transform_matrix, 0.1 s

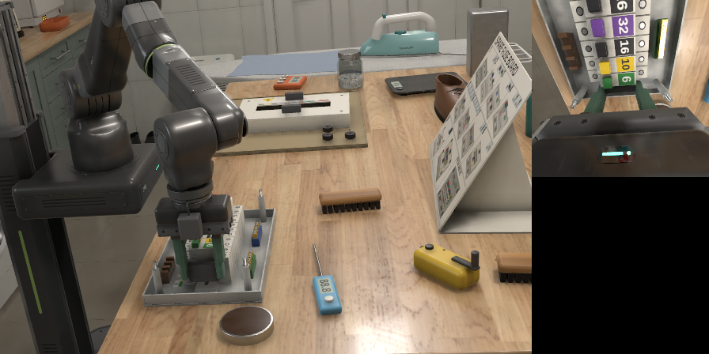R 410 -587 907, 0 0 -100, 100 0 0, 47. Base. Camera 652 -1546 1460, -12 92 -38, 99 9 -10
matrix: -0.002 1.000 -0.002 0.410 1.000 0.002 -0.001 -0.587 -0.001 -0.002 -1.000 0.907; gripper: 0.047
base: 0.000 0.000 0.000

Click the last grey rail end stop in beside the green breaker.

matrix: -0.001 1.000 -0.001 0.410 1.000 0.001 -0.002 -0.587 -0.002 -0.001 -1.000 0.904; gripper: 0.037
